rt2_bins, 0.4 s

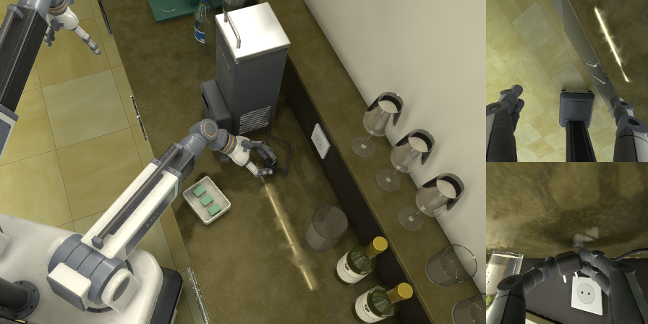R 524 -492 37, 10 -80 -59, 97 20 -12, 32, tips 0 -24 145, 12 23 146, -12 26 146. L 684 170 190, 0 0 -100, 0 -100 0, 126, tips 0 75 145, 12 -74 147, -12 -74 147. Camera -89 -504 1253, 44 7 -89, 24 -97 5

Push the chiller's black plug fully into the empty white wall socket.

0 125 131 140 119 206 174 221 128 128 128 128 128 128 128 128 128 128 128 128 128 128 128 0 128 128 128 128 128 128 128 128 128
